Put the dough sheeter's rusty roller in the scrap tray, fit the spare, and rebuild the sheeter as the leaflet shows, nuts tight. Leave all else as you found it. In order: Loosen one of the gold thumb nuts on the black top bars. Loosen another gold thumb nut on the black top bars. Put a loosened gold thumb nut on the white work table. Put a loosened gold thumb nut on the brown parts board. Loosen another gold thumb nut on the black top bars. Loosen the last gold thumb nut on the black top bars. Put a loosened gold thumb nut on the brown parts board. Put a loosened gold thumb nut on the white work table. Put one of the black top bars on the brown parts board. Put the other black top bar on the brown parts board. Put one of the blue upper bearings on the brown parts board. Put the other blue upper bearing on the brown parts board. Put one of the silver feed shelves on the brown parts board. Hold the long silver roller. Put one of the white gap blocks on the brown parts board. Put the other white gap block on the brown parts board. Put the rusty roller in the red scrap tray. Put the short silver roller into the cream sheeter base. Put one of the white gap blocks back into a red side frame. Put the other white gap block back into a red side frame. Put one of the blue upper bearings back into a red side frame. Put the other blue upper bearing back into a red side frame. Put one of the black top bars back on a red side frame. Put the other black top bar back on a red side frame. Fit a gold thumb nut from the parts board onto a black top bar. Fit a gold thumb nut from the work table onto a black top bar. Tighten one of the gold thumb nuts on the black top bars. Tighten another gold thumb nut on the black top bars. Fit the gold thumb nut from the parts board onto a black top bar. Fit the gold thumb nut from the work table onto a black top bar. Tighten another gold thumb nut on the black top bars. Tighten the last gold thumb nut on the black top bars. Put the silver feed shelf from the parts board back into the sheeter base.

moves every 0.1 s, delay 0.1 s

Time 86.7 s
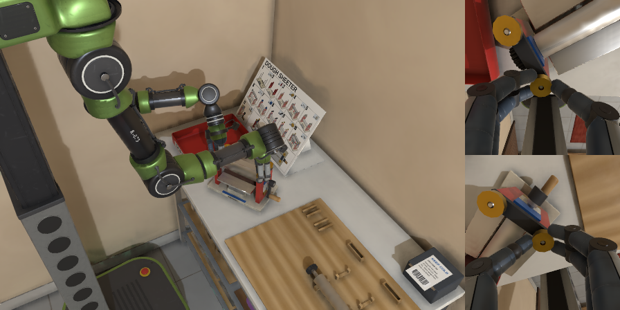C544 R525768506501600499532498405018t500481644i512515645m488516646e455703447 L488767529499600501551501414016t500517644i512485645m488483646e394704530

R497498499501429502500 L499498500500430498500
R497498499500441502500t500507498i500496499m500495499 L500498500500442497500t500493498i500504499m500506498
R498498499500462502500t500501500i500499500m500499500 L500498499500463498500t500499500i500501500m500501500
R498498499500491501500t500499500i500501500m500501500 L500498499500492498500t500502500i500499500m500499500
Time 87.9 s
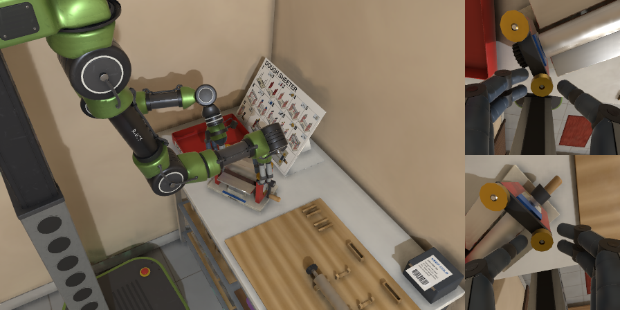C544 R525768506500600499524499403036t500473645i512526646m488526647e454703446 L488767529500600501543501410035t500527645i512475646m488474647e395704530

R500498500501570498500i500496501m500496500 L499498499499571501500i500504500m500504500
R500498501501565498500t500505499i500497500m500496499 L498498500499566501500t500494499i500505499m500505499
R500498502502547498500t500505500i500496500m500495500 L498498499499548501500t500494500i500506500m500505500
R500498502502527498500t500499500i500495500 L498499499499527501500t500494500i500505500m500505500
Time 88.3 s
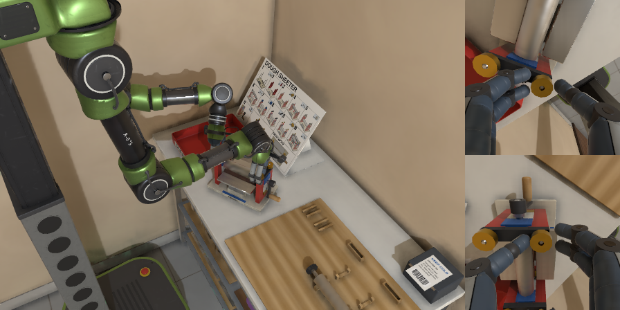C544 R525768505499600499448498415028t500477645i512523647m488522646e445705442 L488767529501600501465501406027t500522646i512478647m488478647e408699532

Rm500496500 Lt500501500i500505500m500504500
Ri500495500m500496500 Lt500497498i500502499m500502499
Rt500506499i500498499m500497499 Lt500491496i500505498m500505498
Rt500512497i500495498m500493498 Lt500485495i500508497m500509497
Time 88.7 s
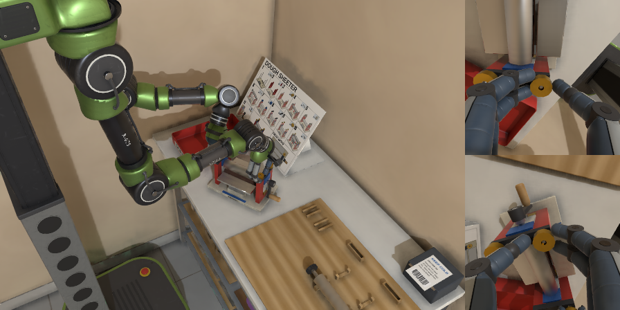C544 R525767506500600501430500429025t500477645i512518647m488519647e443706441 L488767528500600500444500417021t500520645i512483647m488482647e412697532

Rt500516494i500491496m500490496 Lt500485495i500509497m500509497
Rt500512495m500490496 Li500510497m500510497
R498499500500498500500t500513496i500491497m500489496 L499498501500498500500
R498499500499482500500t500512496m500489496 L499499501500482500500
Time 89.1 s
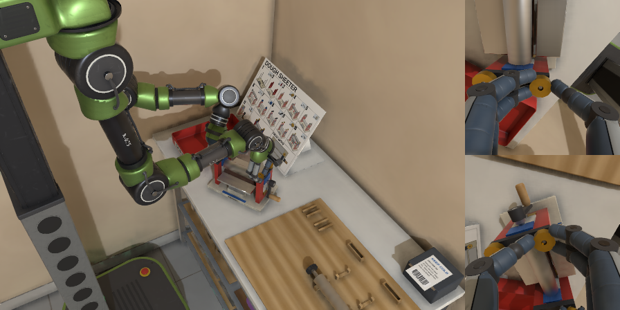C544 R525767506500600501430500429016t500483644i512516645m488517646e443706442 L487767528500600500444500417017t500518645i512484646m488482646e412697532

R498499499499463500500 L499499501500463500500
R498499499500445500500 L499499501500445500500i500508497
R498499500500434500500 L499499501500434500500
R498499500501429500500 L499499501500428500500
